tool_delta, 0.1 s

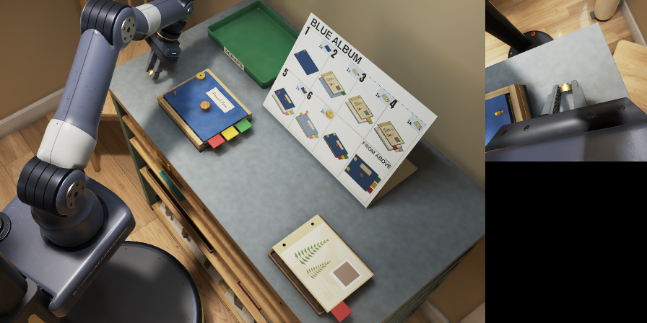R -274 1163 1051, -42 87 -27, -56 -1 83, 24. Base. Camera 1196, -1 84 53, 100 1 0

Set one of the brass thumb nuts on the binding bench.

R501500500500466499489 B500500500
